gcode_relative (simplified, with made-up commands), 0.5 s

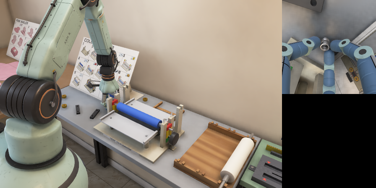R 407 169 24, 0 0 -100, 98 18 0, 14, tips 0 -24 147, 9 5 147, -9 6 146. Base. Camera -254 -571 644, 67 55 -49, 63 -77 0

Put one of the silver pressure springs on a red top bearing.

G91 G1 X0.0 Y0.0 Z0.0 A0.0 B0.0 C0.0 S0.0
M100 (thumb) 0.0 3.7 -1.6
M100 (index) -6.6 -4.1 -3.3
M100 (middle) 3.8 -2.8 -1.5
